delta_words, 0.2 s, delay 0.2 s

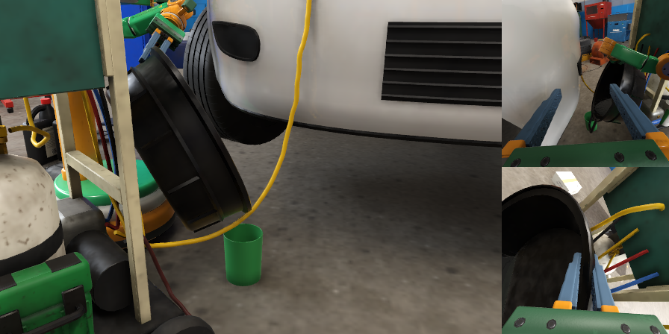R -229 108 989, -21 49 -84, -77 -62 -17, 14. L -227 4 1452, 47 18 -87, -88 -1 -47, 80. Camera 720, 0 34 94, 100 0 0

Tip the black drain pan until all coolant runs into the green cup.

R up 2 away 1 tipright 1 close 14 L right 0 tipaway 0
